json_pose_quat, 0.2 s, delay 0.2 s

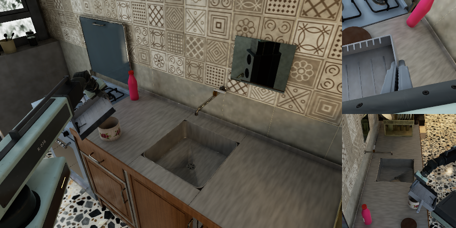R 211 788 1138, 22 62 -75, 81 32 50, 3. Camera 486 -444 1816, 7 82 -57, 99 -11 -4
{"arm": {"position": [0.211, 0.788, 1.138], "rotation": [0.067, -0.469, -0.809, -0.347], "gripper": 0.003}}

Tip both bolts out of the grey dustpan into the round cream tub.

{"arm": {"position": [0.200, 0.782, 1.174], "rotation": [-0.008, -0.420, -0.792, -0.443], "gripper": 0.000}}
